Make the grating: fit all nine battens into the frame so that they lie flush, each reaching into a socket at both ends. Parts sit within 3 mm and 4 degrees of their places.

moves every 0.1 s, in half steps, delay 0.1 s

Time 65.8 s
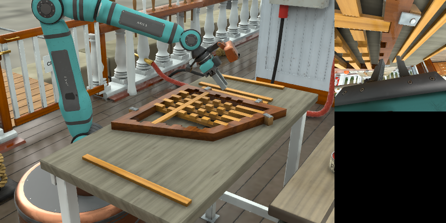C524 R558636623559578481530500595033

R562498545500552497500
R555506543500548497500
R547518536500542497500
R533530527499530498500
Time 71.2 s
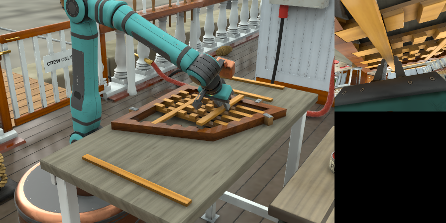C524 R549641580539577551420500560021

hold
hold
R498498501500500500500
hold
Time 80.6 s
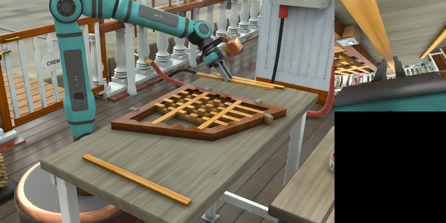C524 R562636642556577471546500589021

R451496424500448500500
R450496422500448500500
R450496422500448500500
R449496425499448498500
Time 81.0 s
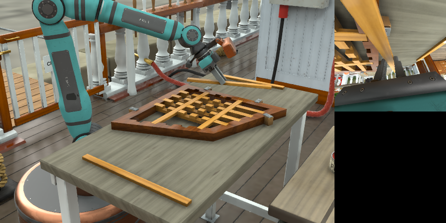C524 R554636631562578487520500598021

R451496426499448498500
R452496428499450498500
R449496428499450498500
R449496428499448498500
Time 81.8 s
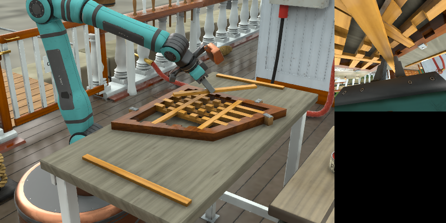C524 R539635608560577521467500594021

R444498424500446500500
R442498423500446500500
R442498423500446500500
R444500424498446501500
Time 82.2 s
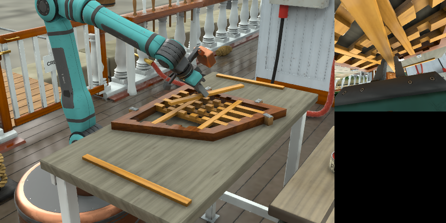C524 R531635597553577537442501582021

R448506429500450503500
R453514438500456503500
R464528455500468503500
R477538473
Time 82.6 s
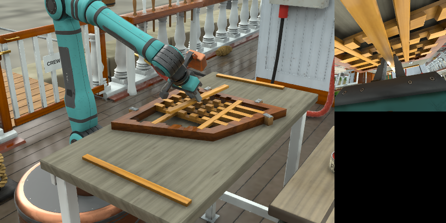C524 R523636586542577549424501565021

R490534488498490501500
R495522497
R497510500
hold
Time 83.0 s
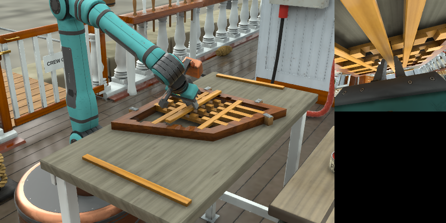C524 R521641584538577551420500560021

hold
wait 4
R498498504
hold
hold
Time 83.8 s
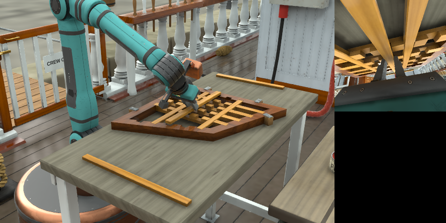C524 R521641584538577551420500560021

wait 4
R498500501
R498502501502500499500
R498504501
R499506498
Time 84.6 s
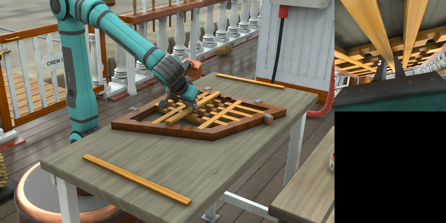C524 R521642584538577551420500560021

R500506500
R501506502
R500504503
R498504504
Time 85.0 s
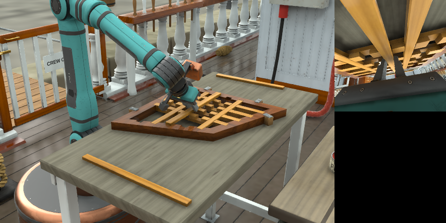C524 R521643584538577551420500560021

R497506503
R496504501
R496506501
R497510500
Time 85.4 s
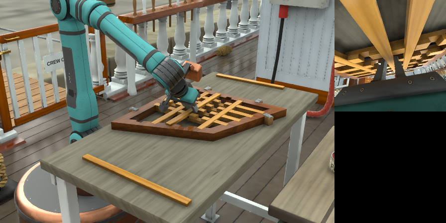C524 R521644584538577551420500560021

R498510501
hold
hold
hold
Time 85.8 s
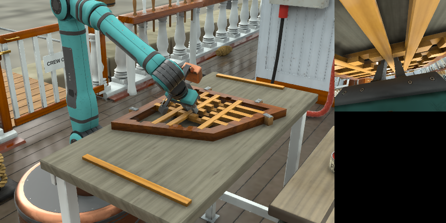C524 R521645584538577551420500560021

R498498501
hold
hold
hold
R498498501500500500512
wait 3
R498496501
R498476501
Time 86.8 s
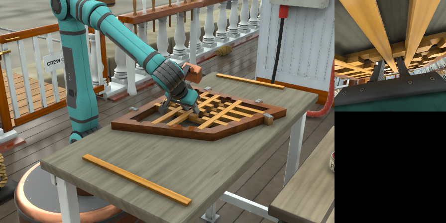C524 R521645584538577551420500560033

R499452498
R490438479499510498500
R477442451499522498507
R464460423500536500500
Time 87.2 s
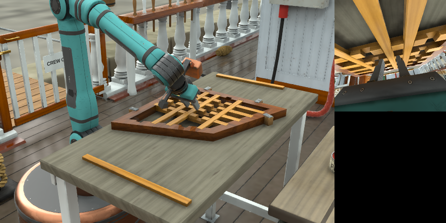C524 R520638582540577550422501563033

R456476401500544500500
R454488390500550500500
R450494385500552500500
R448498384498554501500
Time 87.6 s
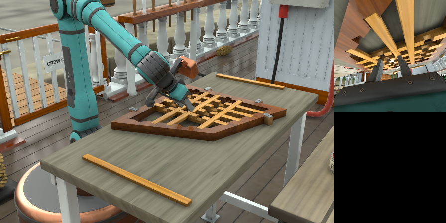C524 R513636564552576538442500581040

R447498382498554501500
R446500381498554501500
R446498381498554501500
R445500379498554501500
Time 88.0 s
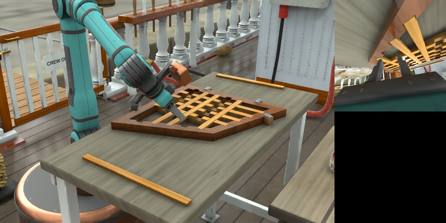C524 R506636549560577524463500593040

R445498379497554500500
R445498379497554500500
R443498380497554500500
R443498380500554500500
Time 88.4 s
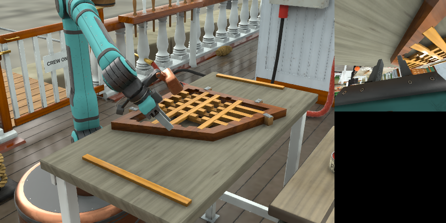C524 R497636529564577505493500600040

R443500380500554500500
R442500379500554500500
R440500380498554501500
R440498380498554501500
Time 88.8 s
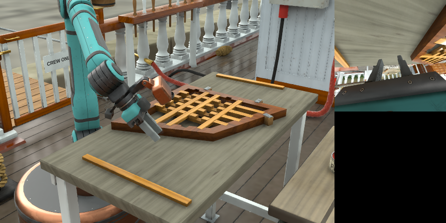C524 R488636510563577487521499598040

R440498380498554501500
R440498383498552501500
R441498385497552500500
R445506395497548500500
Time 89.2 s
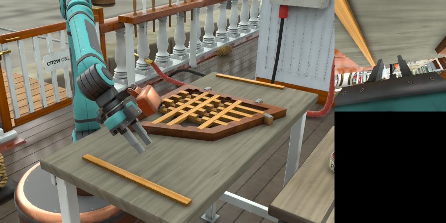C524 R479636493557577471546499589040

R452520410497542500500
R466532435498530501500
R479540463498518501500
R491534484
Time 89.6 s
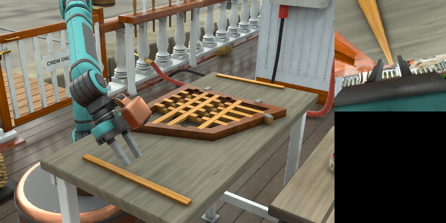C524 R474640483552577463559500581040

R496522495
hold
hold
hold
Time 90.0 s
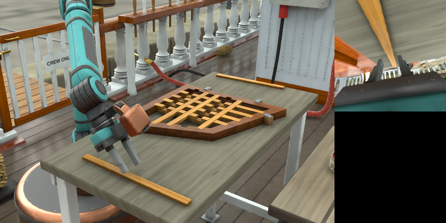C524 R474643482551577462560500580040

hold
R500514503
R500530503
R500542503
R498540501
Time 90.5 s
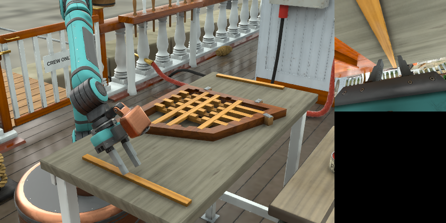C524 R474646482551577462560500580040

hold
R497514503
hold
R498500501500500500470
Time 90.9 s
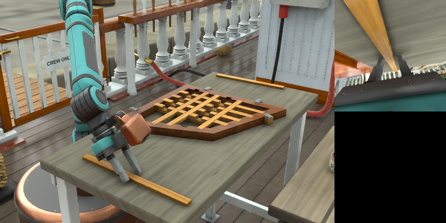C524 R474650482551577462560500580040

hold
hold
hold
R500492503
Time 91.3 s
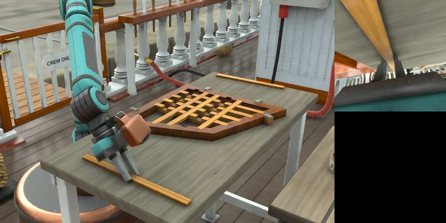C524 R474650482551577462560500580021

R500468503
R500440506
R504416526500492500500
R510410549500482500500
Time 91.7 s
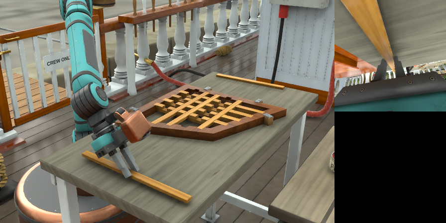C524 R474642483552577463559500581021

R520428583499468498500
R528454610499458498500
R532480630500452500500
R534492639500448500500
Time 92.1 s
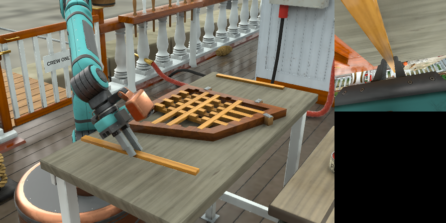C524 R478635496557577471544501590021

R534496642502446499500
R534498642502444499500
R532498643502444499500
R532498643502446499500
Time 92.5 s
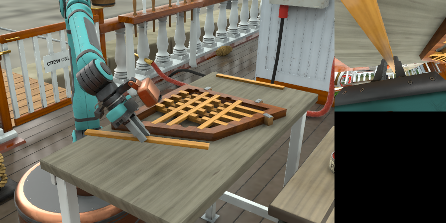C524 R483635517563577488518501598021

R532498643502446499500
R531498644502446499500
R530498643500444500500
R530498643500444500500
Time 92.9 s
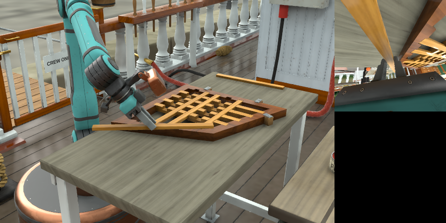C524 R488635538564577506490501600021

R530498643500444500500
R528498641503446500500
R528498641503446500500
R525498641503446500500
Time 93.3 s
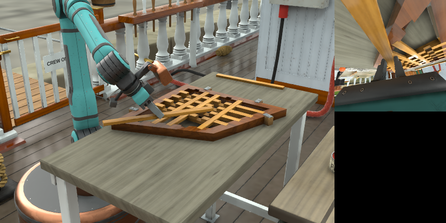C524 R494635562558577525460501591021

R525498641502444499500
R525498641502444499500
R524498640502446499500
R525500634500448500500
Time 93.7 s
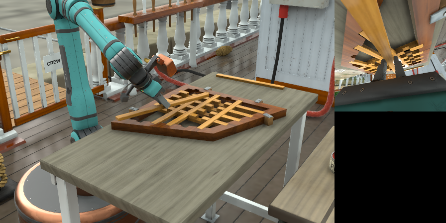C524 R497635580550577539438501579021

R521508624500452500500
R518516605502458499500
R512528576503470500500
R508536546
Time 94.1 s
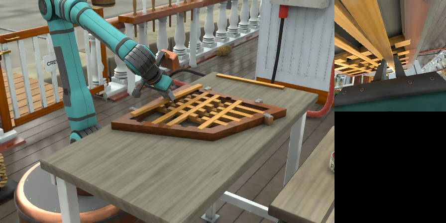C524 R501637597540577549422501563021

R503532521
R499520508500496500500
hold
hold
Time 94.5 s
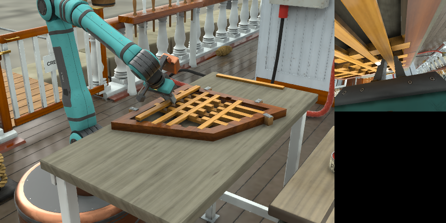C524 R501641599538577551420500559021

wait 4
R498500501
R498502501
R497506500
R499506498
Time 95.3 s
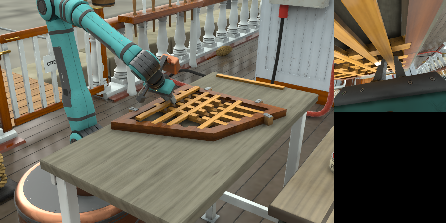C524 R501642599538577551420500559021

R499506498
R500506500
R500504503
R498506504
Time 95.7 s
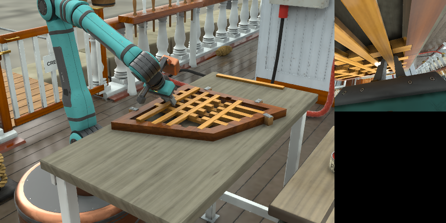C524 R501643599538577551420500559021

R497506503
R496508501
R496508501
R497510500
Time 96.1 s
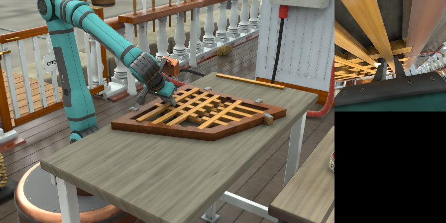C524 R501644599538577551420500559021

R500510500
hold
hold
hold
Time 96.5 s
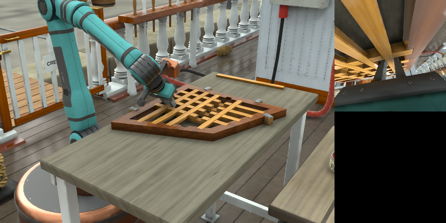C524 R501646599538577551420500559021

R498500501500500500512
hold
hold
hold
R497482500
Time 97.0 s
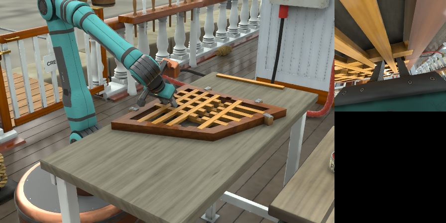C524 R501646599538577551420500559033

R497454500
R514436514500508500500
R544438536502520499500
R577454563502534499507
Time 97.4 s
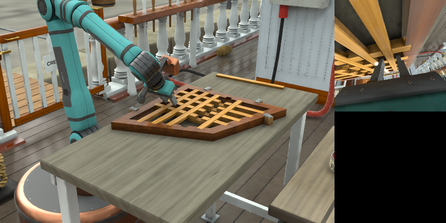C524 R502640600538577551420500561033

R601472582502544499500
R615486592500550497500
R617492595500554497500
R617496595500554497500
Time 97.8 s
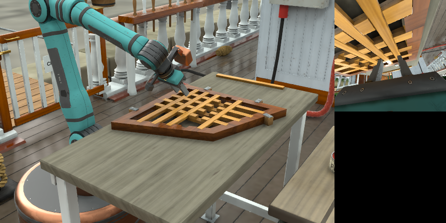C524 R517636611548577541435500576040

R617496595500554497500
R617496595500554497500
R620496595502556496500
R618496596502556496500
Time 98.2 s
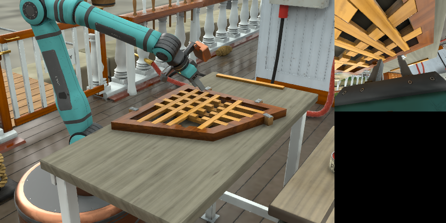C524 R537636626558578524462500593040

R614496594500554494500
R610496593500550494500
R608494590500548494500
R606496588502548496500
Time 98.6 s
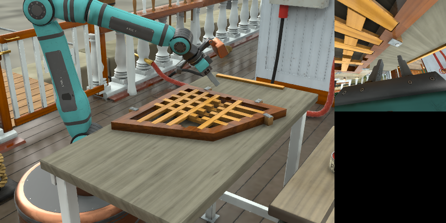C524 R552636638563577509486500599040

R608496590502548496500
R610496593500552497500
R614496594500554497500
R616496596500556497500
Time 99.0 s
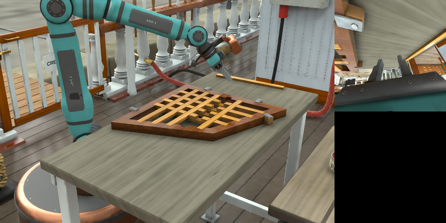C524 R571636653563577490515500599040

R616496596500556497500
R614496594500554497500
R605504587500550497500
R590516575500544497500
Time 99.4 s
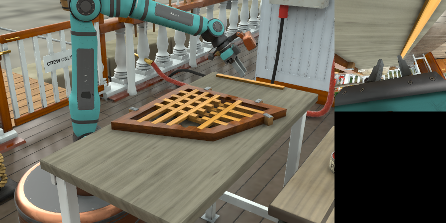C524 R588636667558577473542500591040

R565530555500532497500
R538538533499520498500
R517534514499510498500
R504522505
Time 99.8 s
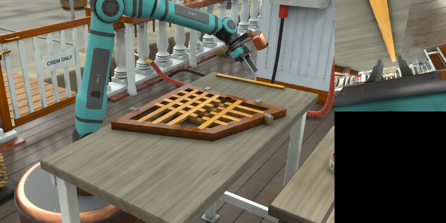C524 R597641674554576464554500584040

hold
hold
hold
hold
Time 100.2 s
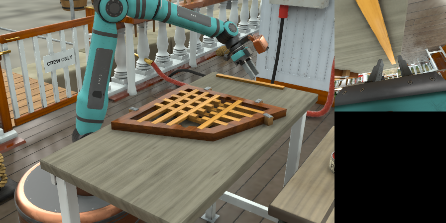C524 R597643674554576464555500584040

hold
hold
hold
R497496497
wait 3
R497514497
R497530497
R497542497
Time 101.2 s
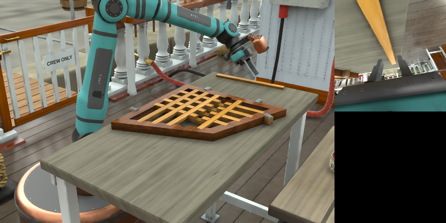C524 R597644674554576464555500584040

R497540500
R497526500
hold
hold
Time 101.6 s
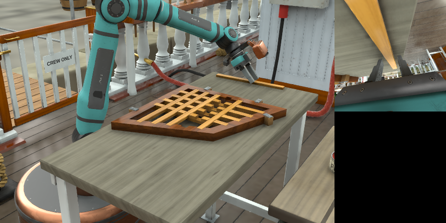C524 R597650674554576464555500584040

R499498498500500500470
hold
hold
hold
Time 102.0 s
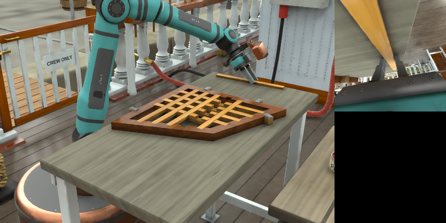C524 R597650674554576464555500584021

R497492500
R497468500
R496440495502498499500
R485416479502490499500
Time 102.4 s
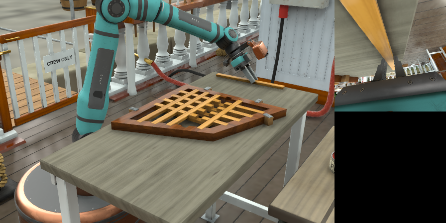C524 R597647674554576464555500584021

R472408455502480499500
R456428430500466500500
R444454409500456500500
R436480397500448500500
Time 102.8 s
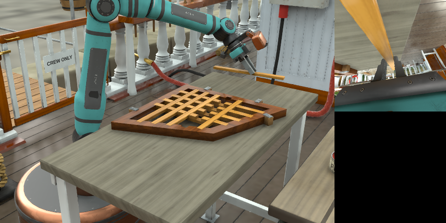C524 R592636666559576472543500590021

R431492391500446500500
R431496391500446500500
R431496394499448498500
R435496398500450497500
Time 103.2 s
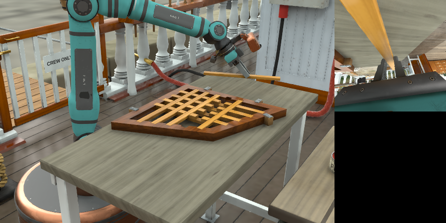C524 R582635650564576490516500599021

R436496403499452498500
R437496404500452500500
R437496404500452500500
R437496404500452500500
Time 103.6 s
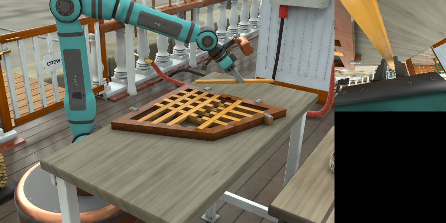C524 R571635633564576508488500599021

R431496401500448500500
R429496398499446498500
R425494393499444498500
R425496390499444498500
